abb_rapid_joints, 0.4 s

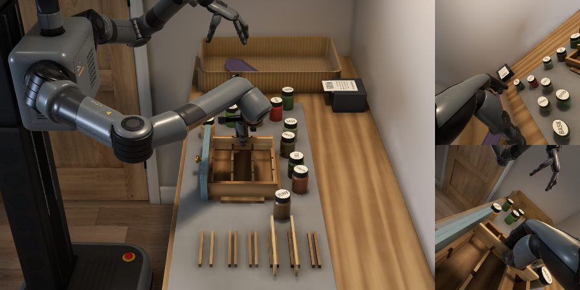R joints 68 51 -61 89 116 -64 -56, 578 -46 92, -1 10 -99, -15 98 10, 0, tips 17 40 123, 24 57 124, 6 54 125, -13 42 57. L joints 23 60 5 130 58 -101 37, 518 315 256, 0 0 -100, -100 0 0, 96, tips 17 13 122, 29 -106 123, 6 -107 125, -18 -107 121. Torso joints 588. Camera 599 -1515 1034, -5 84 -55, 100 5 -2
T_ROB_R: MoveAbsJ [67.5,50.7,-61.2,89.1,116.1,-64.3,-56.1], vmax, fine, tool0;
T_ROB_R: g_MoveTo 0.0;
T_ROB_R: Set_thumb [16.7,39.7,122.5];
T_ROB_R: Set_index [24.4,56.6,124.2];
T_ROB_R: Set_middle [5.6,54.4,124.5];
T_ROB_R: Set_ring [-13.5,42.2,56.8];
T_ROB_L: MoveAbsJ [22.6,60.2,5.3,129.6,57.9,-100.9,37.2], vmax, fine, tool0;
T_ROB_L: g_MoveTo 96.0;
T_ROB_L: Set_thumb [16.9,12.6,122.0];
T_ROB_L: Set_index [29.1,-106.0,123.5];
T_ROB_L: Set_middle [5.6,-106.9,124.6];
T_ROB_L: Set_ring [-18.0,-107.0,121.0];
Set_torso [587.8];

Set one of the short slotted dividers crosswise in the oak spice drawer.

T_ROB_R: MoveAbsJ [66.7,51.1,-61.1,89.2,117.1,-63.3,-57.6], vmax, fine, tool0;
T_ROB_R: g_MoveTo 0.4;
T_ROB_R: Set_thumb [22.5,72.7,105.4];
T_ROB_R: Set_index [22.4,37.5,115.1];
T_ROB_R: Set_middle [5.6,36.2,113.9];
T_ROB_R: Set_ring [-13.3,41.4,57.3];
T_ROB_L: MoveAbsJ [22.7,60.2,5.2,129.5,57.9,-101.0,37.2], vmax, fine, tool0;
